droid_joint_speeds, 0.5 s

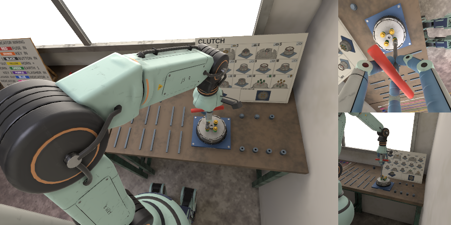R joints 31 3 114 6 55 -163, 330 -198 221, 0 0 -100, -63 77 0, 5, tips 0 -9 146, 10 6 146, -10 5 146. Torso joints 236. Base. Camera 21 -212 810, 45 23 -87, 15 -97 -18

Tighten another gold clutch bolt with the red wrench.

[-0.01, 0.03, 0.02, 0.00, -0.04, 0.05, 1.00, 0.000, 0.000, 0.000, 0.000, 0.000, 0.000, 0.000, 0.000, 0.000, 0.000, 0.000, 0.000, 0.000]
